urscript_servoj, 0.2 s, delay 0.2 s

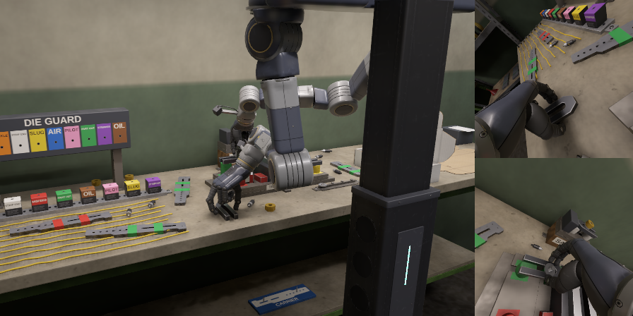R joints -7 52 -68 60 10 -79 80, 562 53 116, 0 -1 -100, 97 -26 0, 27, tips 15 27 124, 24 68 125, 6 69 125, -10 43 56, -22 42 51. L joints 25 -10 -43 93 -43 -95 103, 328 214 17, 0 0 -100, -8 -100 0, 52, tips 15 -13 124, 24 -80 125, 6 -80 125, -10 -40 66, -21 -39 59. Torso joints 747. Base. Camera -778 743 518, 86 -44 -27, -46 -89 1
servoj([-0.1230, 0.9081, -1.1892, 1.0495, 0.1821, -1.3844, 1.3994]) # right
rq_move(184) # right
set_thumb([0.015, 0.027, 0.124]) # right
set_index([0.024, 0.068, 0.125]) # right
set_middle([0.006, 0.069, 0.125]) # right
set_ring([-0.010, 0.043, 0.056]) # right
set_little([-0.022, 0.042, 0.051]) # right
servoj([0.4348, -0.1663, -0.7582, 1.6295, -0.7422, -1.6647, 1.7994]) # left
rq_move(116) # left
set_thumb([0.015, -0.013, 0.124]) # left
set_index([0.024, -0.080, 0.125]) # left
set_middle([0.006, -0.080, 0.125]) # left
set_ring([-0.010, -0.040, 0.066]) # left
set_little([-0.021, -0.039, 0.059]) # left
set_torso([0.747])
set_base([0.000, 0.000, 0.0000])

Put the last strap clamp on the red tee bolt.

servoj([-0.0566, 0.9354, -1.2060, 1.1813, 0.2093, -1.4723, 1.3699]) # right
rq_move(148) # right
set_thumb([0.015, 0.019, 0.124]) # right
set_index([0.024, 0.075, 0.125]) # right
set_middle([0.006, 0.075, 0.125]) # right
set_ring([-0.010, 0.040, 0.062]) # right
set_little([-0.022, 0.040, 0.056]) # right
servoj([0.4337, -0.1682, -0.7589, 1.6269, -0.7441, -1.6603, 1.8042]) # left
set_thumb([0.016, -0.013, 0.124]) # left
set_middle([0.006, -0.081, 0.125]) # left
set_base([0.000, 0.000, 0.0002])
